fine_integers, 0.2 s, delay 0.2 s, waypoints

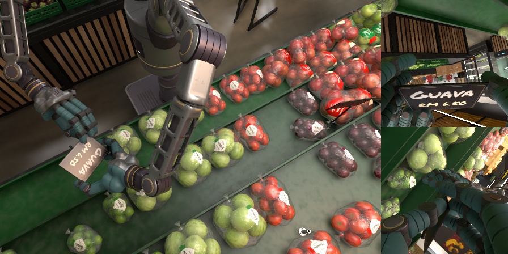R 581 496 426, -33 86 -40, -64 11 76, 2, tips 0 -10 231, 37 1 230, 0 20 236, -37 7 233. L 612 612 375, 55 -66 -50, 82 55 17, 139, tips 0 88 232, 37 -66 235, 0 -79 234, -37 -89 234. Camera 409 1051 1397, -20 -35 -91, -87 49 0
58110,49607,42600,-11616,22444,16506,216,0,-1047,23071,3685,139,22965,0,1999,23596,-3685,732,23331,61209,61192,37460,10866,18275,-4093,13861,0,8823,23217,3685,-6572,23467,0,-7868,23420,-3685,-8870,23392

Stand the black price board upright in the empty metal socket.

58241,49703,42571,-11631,22373,16518,1010,0,-1865,23124,3685,1094,23111,0,2500,23494,-3685,1524,23355,61202,61031,37586,10903,18254,-4171,12348,0,6476,23330,3685,-6577,23496,0,-6606,23476,-3685,-6699,23512
